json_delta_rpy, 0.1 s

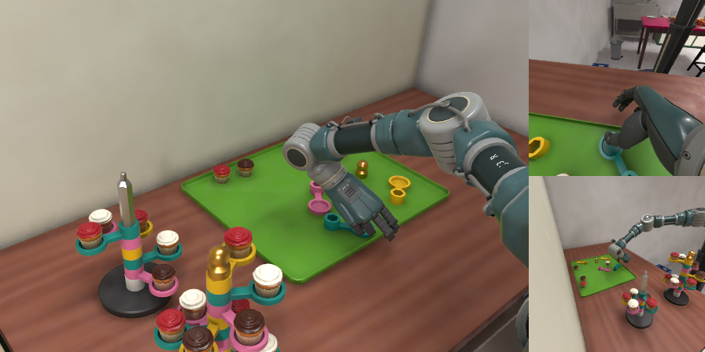R 300 -622 54, -35 -43 -83, -77 64 0, 51, tips 15 14 124, 24 80 126, 6 80 125, -10 40 66, -21 39 59. Base. Camera 228 339 778, 26 -79 -56, -94 -34 4

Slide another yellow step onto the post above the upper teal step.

{"arm": {"position": {"x": -0.1, "y": -5.1, "z": 2.0}, "rotation": {"roll": -0.3, "pitch": 0.3, "yaw": 1.0}, "grip": 0.53}}
